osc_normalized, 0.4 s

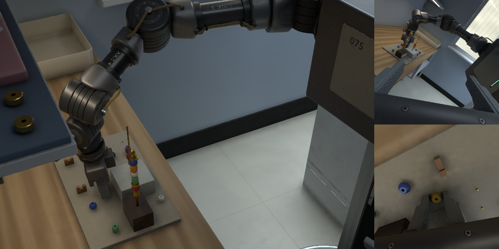R 606 -339 27, -12 4 -99, -32 -95 0, 25. L 352 246 335, 12 -99 -12, -93 -15 34, 110. Camera 915 523 972, -41 -65 -64, -84 54 0

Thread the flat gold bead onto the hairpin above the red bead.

[0.000, 0.000, 0.000, 0.000, 0.000, 0.000, 0.77, 0.000, 0.000, 0.000, 0.000, 0.000, 0.000, -1.00]
